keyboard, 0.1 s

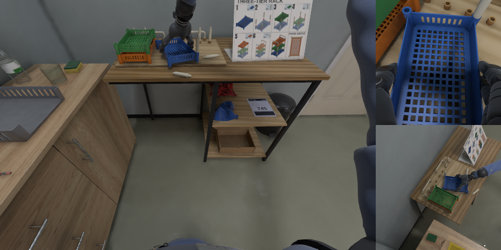R -67 319 904, -23 81 54, 93 1 38, 146, tips 0 -85 177, 15 83 179, -15 84 178. Base. Camera 380, 0 72 69, 100 0 0

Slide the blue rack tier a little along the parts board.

> a1 w4 e2 x15 index 0 1 0
